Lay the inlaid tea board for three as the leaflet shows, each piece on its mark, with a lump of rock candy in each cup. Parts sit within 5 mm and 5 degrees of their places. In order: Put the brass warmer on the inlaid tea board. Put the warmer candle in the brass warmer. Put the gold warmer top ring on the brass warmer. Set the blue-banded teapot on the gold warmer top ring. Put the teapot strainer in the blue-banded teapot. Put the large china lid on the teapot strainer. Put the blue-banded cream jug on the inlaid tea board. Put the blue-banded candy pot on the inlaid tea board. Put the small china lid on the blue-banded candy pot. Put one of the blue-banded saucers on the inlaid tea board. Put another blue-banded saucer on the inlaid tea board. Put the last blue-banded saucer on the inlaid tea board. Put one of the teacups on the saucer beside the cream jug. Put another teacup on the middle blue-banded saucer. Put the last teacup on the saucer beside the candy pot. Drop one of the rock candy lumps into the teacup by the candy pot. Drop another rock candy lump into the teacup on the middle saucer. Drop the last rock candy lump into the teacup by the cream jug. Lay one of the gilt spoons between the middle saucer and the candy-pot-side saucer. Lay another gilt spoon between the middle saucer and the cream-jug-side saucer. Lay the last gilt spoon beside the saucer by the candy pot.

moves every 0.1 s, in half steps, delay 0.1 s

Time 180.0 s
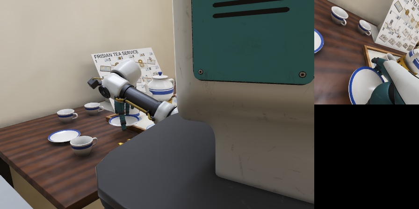C518 R471586469500600500476499597096t513498625i525633608m504618623r487616619l465618591e532562393

R612494534500494500500
R608496529500494500500
R594496526500494500500
R582496522500494500500
R558494517
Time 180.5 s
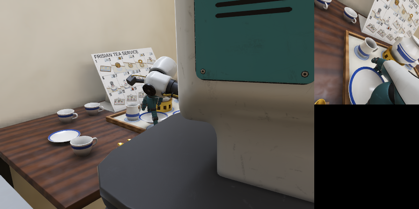C518 R495586476499600500471499596096t513498625i525633608m504618623r487616619l465618591e566557406

R528496506
R507496502
R499496499500500497500
R499496499
hold
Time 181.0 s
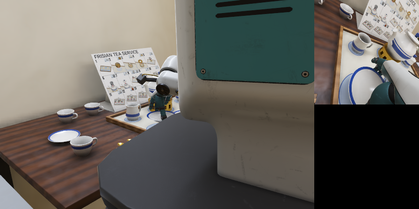C518 R502586478500600500469500595096t513498625i525633608m504618623r487616619l465618591e577550411

R501502499
R501518499
R503538497
R502546496
R500538497
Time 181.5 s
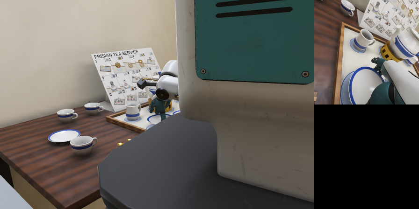C518 R503591478500600500469500595096t513498625i525633608m504618623r487616619l465618591e576552409

R499520499
R499504499501500501500
hold
hold
hold
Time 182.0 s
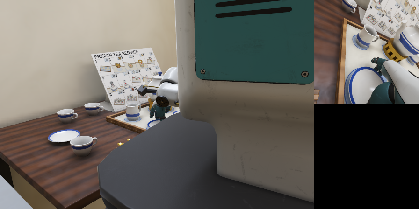C518 R502595478500600500469500595096t513498625i525633608m504618623r487616619l465618591e575554406

Rt503495499m500506498r499505497
hold
Rt503495499r498505497
Rt503497500m500505498r499505498
Rt501499500
Rr500503498
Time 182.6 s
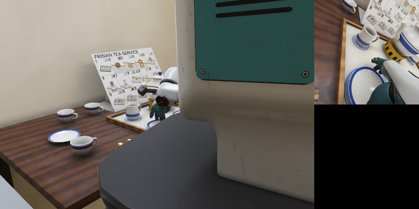C518 R502595478500600501469499595096t516494625i525633608m504624621r485621616l465618591e575554406

hold
Rt499500500
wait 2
R500474497
R496450498
R476432495500494500500
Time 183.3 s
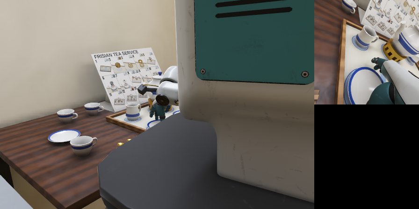C518 R503593478500600501469499595096t516493625i525633608m504627620r485625614l465618591e575554406

R449434490500490500500
R418456484500486500500
R397480479500486500500
R386496476499484499500
R386496476500484500500
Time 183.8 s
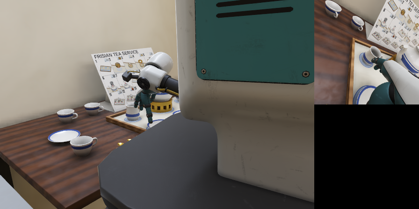C518 R486583475499600500461500592096t516493625i525633608m504627620r485625614l465618591e561557407

R387496478500484500500
R390496478501486499500
R389496476501486499500
R387496475501486501500
R386496476501484501500
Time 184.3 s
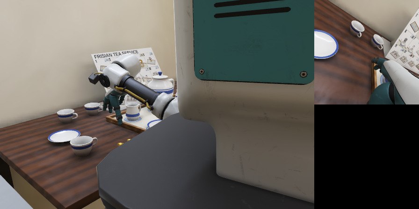C518 R459583470501600500449500586096t516493625i525633608m504627620r485625614l465618591e530559398

R387496478501484501500
R390496478501486501500
R390496478501486501500
R396496478501486501500
R401496478500486500500
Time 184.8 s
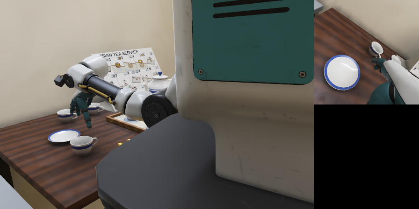C518 R434583466500600500440500580096t516493625i525633608m504627620r485625614l465618591e507550394

R416496481500488500500
R431494483501492501500
R461496491501496501500
hold
hold
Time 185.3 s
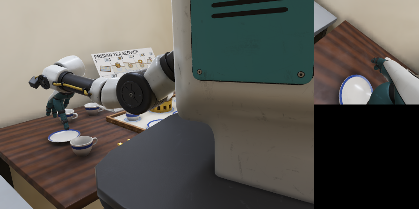C518 R415583462501600500433500574096t516493625i525633608m504627620r485625614l465618591e494539394

hold
hold
R503518497
R503542497
R503560497
